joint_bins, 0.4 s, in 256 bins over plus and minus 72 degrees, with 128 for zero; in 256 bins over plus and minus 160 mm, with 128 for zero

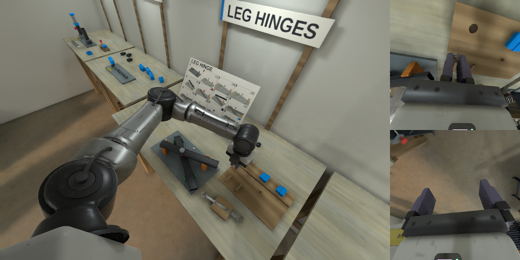R joints -32 95 46 141 104 -95 55, 300 -359 258, 0 0 -100, 0 -100 0, 94. L joints 65 59 -80 108 74 -83 72, 477 314 51, 0 0 -100, 38 -93 0, 12. Torso joints 259. Base. Head 68 49. Camera 190 72 645, 25 61 -75, 93 -37 0

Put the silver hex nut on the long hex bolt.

128 128 128 128 128 128 128 255 125 144 135 143 132 125 174 0 128 128 128 128 128 128
